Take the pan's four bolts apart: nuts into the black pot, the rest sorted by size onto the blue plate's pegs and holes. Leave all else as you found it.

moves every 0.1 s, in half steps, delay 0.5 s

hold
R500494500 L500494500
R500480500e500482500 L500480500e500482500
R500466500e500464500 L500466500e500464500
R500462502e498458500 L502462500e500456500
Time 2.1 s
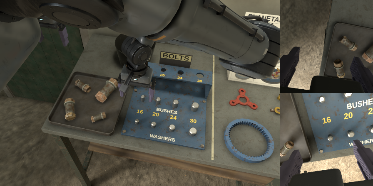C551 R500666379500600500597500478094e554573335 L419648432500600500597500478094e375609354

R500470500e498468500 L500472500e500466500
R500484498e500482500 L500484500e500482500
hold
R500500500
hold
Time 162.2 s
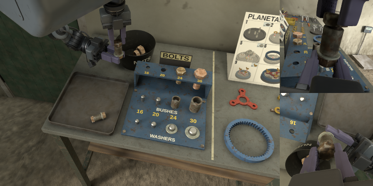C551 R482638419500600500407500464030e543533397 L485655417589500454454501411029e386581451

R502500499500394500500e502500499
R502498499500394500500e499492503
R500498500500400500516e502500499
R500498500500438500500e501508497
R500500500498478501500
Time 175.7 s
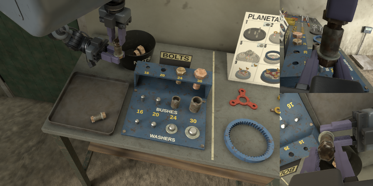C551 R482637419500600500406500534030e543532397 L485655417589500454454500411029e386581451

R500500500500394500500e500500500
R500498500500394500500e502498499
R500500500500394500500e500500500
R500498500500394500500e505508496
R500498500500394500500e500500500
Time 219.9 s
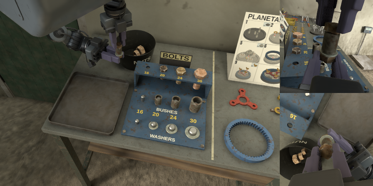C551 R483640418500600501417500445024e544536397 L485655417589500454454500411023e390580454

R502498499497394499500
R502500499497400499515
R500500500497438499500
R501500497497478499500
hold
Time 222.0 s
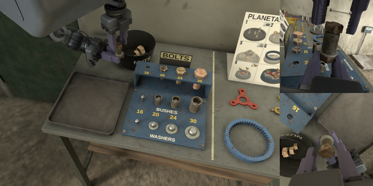C551 R483640418500600500419500441039e546545393 L485655418589500454454500411023e390580454

R501500502500606500500e497494503
R500500500500606500500e500500500
R500500500500606500500e498500501
R498500501500606500500e499506498
R500500500500606500500e498500501
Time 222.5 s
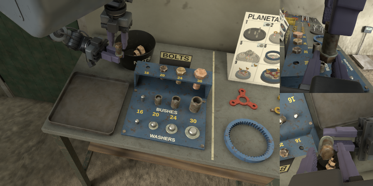C551 R483640418500600500407500537039e546544393 L485655417589500454454500411023e390580454

R500500500500606500500e500490504
R500500500500606500500e499496503
R500500500498606501500e500502500
R500500500498606501500e501504497
R501498502500606500500e502500499
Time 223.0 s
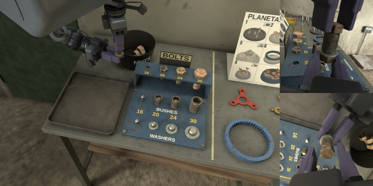C551 R483640418500600500481500598039e546544393 L485655418589500454454500411023e390580454

R500500500500606500500e503504497
R500500500500598500500
R500500500500562500500
R500500500500522500500
hold
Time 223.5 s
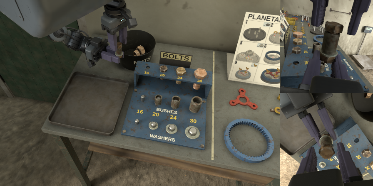C551 R483640418500600500573500568039e546544393 L485655418589500454454500411023e390580454

R500500500500500500473
hold
hold
hold
hold
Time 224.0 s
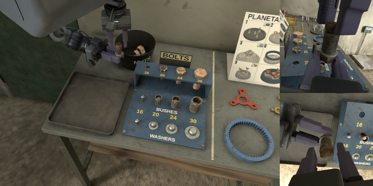C551 R483640418500600500600500507039e546547392 L485655417589500454454500411023e390580454

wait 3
R500500500500454500500e497480510
R500500500500410500500
R500500500500396500500
R500500500500394500500e491464516
R500500500500394500500
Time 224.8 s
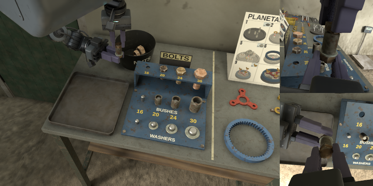C551 R483640418500600500600500507024e546547392 L485655417589500454454500411023e390580454

R500500500500394500500
R499500498499394498500e492484507
R499500498499394498500e498500501
R499500498497394499500e498500501
R500500500497394499500e503506497
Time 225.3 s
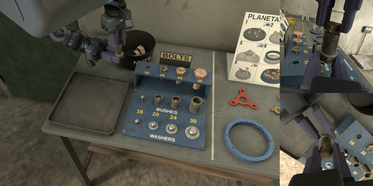C551 R483640418500600500569500572024e545539395 L485655417589500454454500411023e390580454

R500500500498394501500
R501502497498394501500e497494503
R501500497499394498500e498500501
R499500498499394498500e496502501
R500500500497394499500e496502501
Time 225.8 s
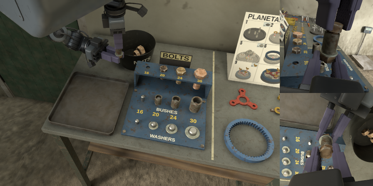C551 R483640418500600501476499597024e544535397 L485655417589500454454500411023e390580454

R502500499497394499500e498502501
R502500499499394498500e501506497
R501502497500392500500
R499502498499394498500e496500501
R500500500499394498500e498502501
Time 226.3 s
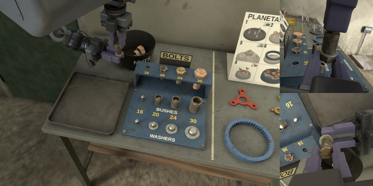C551 R483640418500600501405499532024e544535397 L485655417589500454454500411023e390580454

R501500497497394499500e498500501
R502500499497394499500e500502500
R502500499497394499500e498500501
R500500500500394500500e500502500
R500500500500392500500e495494504
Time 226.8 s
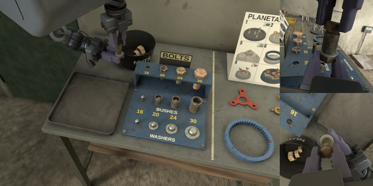C551 R483640418500600501422500437024e544535397 L485655417589500454454500411023e390580454

R499502498497400499515
R500500500497438499500
hold
hold
hold
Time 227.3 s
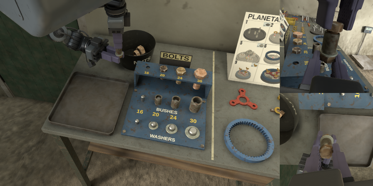C551 R483640418500600501512501401024e544535397 L485655417589500454454500411023e390580454

R500500500500500500500
hold
hold
R500500500
hold
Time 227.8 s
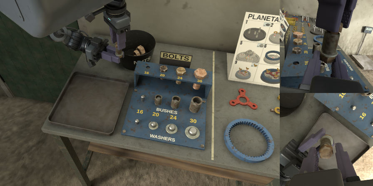C551 R483640418500600500556500417039e542532398 L485655418589500454454500411023e390580454

hold
R500500500500544500500
R500500500500590500500
R500500500500606500500
R500500500500606500500
R500500500500606500500
R500500500500606500500
R500500500500606500500e503516492
R501500502500606500500e499510496
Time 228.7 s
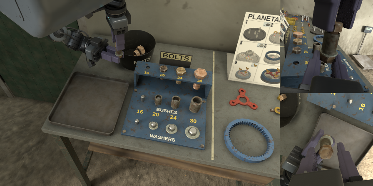C551 R483640418500600500526500404039e544535397 L485655418589500454454500411023e390580454

R501500502500606500500e498500501
R500502500500606500500e499496503
R500500500500606500500e499494503
R500500500500606500500e498500501
R500500500500606500500e498500501
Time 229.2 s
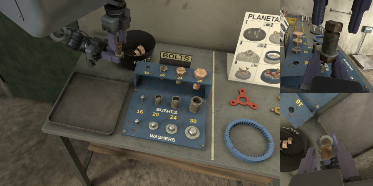C551 R483640418500600500432500426039e546544393 L485655417589500454454500411023e390580454

R499500498500606500500e499506498
R500498500500606500500e500500500
R500500500500606500500e498500501
R500500500500606500500e499496503
R500500500500606500500e497494503
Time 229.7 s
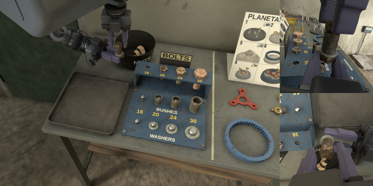C551 R483640418500600500402500518039e546543393 L485655418589500454454500411023e390580454

R500500500500606500500e498500501
R500500500500606500500e498500501
R500500500500606500500e500502500
R501500502500606500500e500500500
R500500500500606500500e501504497
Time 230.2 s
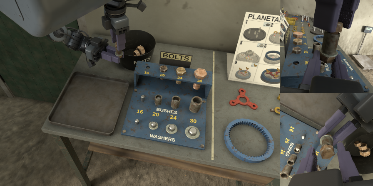C551 R483640418500600500462500593039e546544393 L485655418589500454454500411023e390580454

R500500500500606500500e500500500
R500500500500606500500e502502499
R500500500500598500500
R500500500500562500500
R500500500
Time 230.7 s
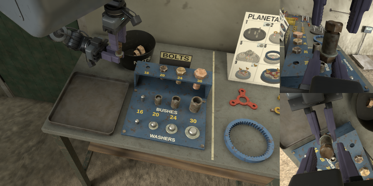C551 R483640418500600500558500581039e546544393 L485655417589500454454500411023e390580454

hold
R500500500500500500473
hold
hold
hold
